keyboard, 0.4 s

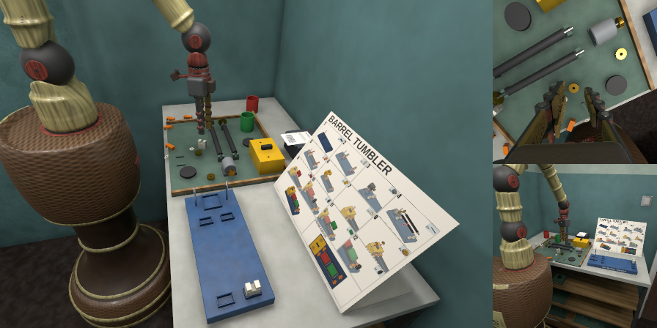R -129 463 789, 1 100 -2, -18 -2 -98, 32. Base. Camera 604, 3 62 78, 100 -4 0

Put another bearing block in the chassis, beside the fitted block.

> a15 f31 w47 e2
